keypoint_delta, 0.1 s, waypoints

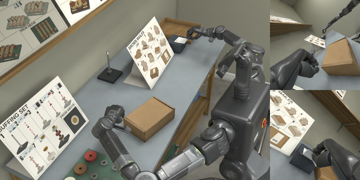R 326 1068 1830, -56 77 31, -67 -64 37, 0, tips 16 46 121, 21 55 125, 5 55 124, -11 46 118, -27 53 110. L -110 1038 1048, 13 87 48, -24 50 -83, 3, tips 15 -38 124, 21 -55 125, 4 -56 125, -12 -56 122, -28 -58 109. Base. Camera 1177, -3 64 77, 100 4 0

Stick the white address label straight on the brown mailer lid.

R518443491500500499500500499t504524487i498478489m500489495r500500501l500501500 L499501500500502497502497504t500501500m500500500r500499500l500500500 B500500500
